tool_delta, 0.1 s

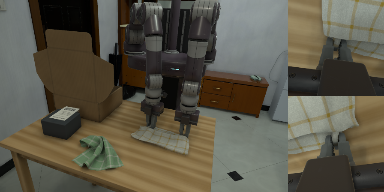R 52 496 781, 0 100 1, -87 -1 49, 14. L 196 496 712, 0 100 -1, -93 0 36, 15. Base. Camera 510, 2 41 91, 100 -4 0

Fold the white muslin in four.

R500497502500500500496 L500502502500500500496 B500500500
